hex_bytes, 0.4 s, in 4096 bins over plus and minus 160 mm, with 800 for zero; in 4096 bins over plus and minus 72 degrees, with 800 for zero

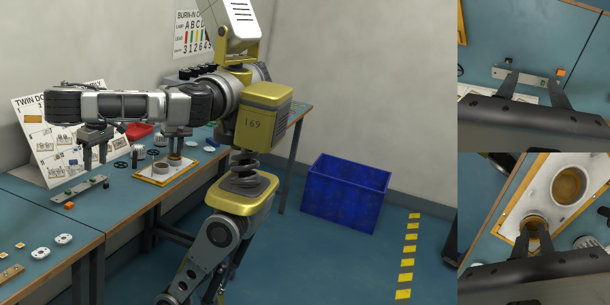R -121 658 1509, 0 100 0, -90 0 -44, 19. L -335 591 1208, -1 100 0, -43 0 -90, 54. Base. Camera 713, 5 38 92, 99 -13 0

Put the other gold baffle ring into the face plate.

803806852800800800C25800800800800800800817800800800
